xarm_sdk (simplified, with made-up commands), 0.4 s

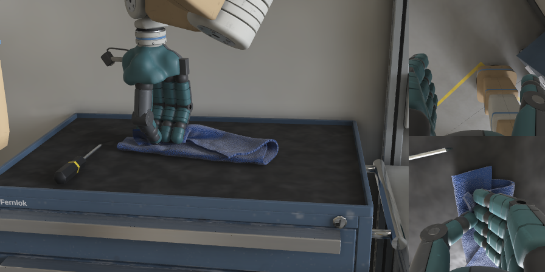R 405 -591 41, 0 -1 -100, 51 -86 1, 0, tips 0 -11 179, 43 5 183, 14 5 183, -14 5 183, -43 5 183. L 652 241 98, 0 0 -100, 0 -100 0, 156, tips 0 97 180, 43 -93 183, 14 -93 183, -14 -93 183, -43 -93 183. Camera -586 -41 407, 79 -53 -32, -57 -82 -3
right.set_servo_cartesian([405.0, -590.8, 40.8, 179.4, 0.5, 30.9])
right.set_gripper_position(0)
right.move_thumb(0.0, -11.5, 179.1)
right.move_index(42.7, 4.8, 183.3)
right.move_middle(14.2, 4.9, 183.3)
right.move_ring(-14.2, 4.8, 183.3)
right.move_little(-42.7, 4.8, 183.3)
left.set_servo_cartesian([652.2, 241.1, 97.7, -179.9, 0.2, 0.0])
left.set_gripper_position(850)
left.move_thumb(0.0, 96.6, 180.2)
left.move_index(42.7, -93.4, 183.4)
left.move_middle(14.2, -93.4, 183.4)
left.move_ring(-14.2, -93.4, 183.4)
left.move_little(-42.7, -93.4, 183.4)

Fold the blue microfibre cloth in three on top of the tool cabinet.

right.set_servo_cartesian([380.8, -585.1, 40.9, 179.5, 0.5, 35.6])
right.move_thumb(0.0, 15.7, 164.0)
right.move_index(42.7, -6.9, 177.8)
right.move_middle(14.2, -6.8, 177.8)
right.move_ring(-14.2, -6.9, 177.7)
right.move_little(-42.7, -6.9, 177.7)
left.set_servo_cartesian([652.4, 241.0, 97.9, -179.8, 0.1, 0.0])
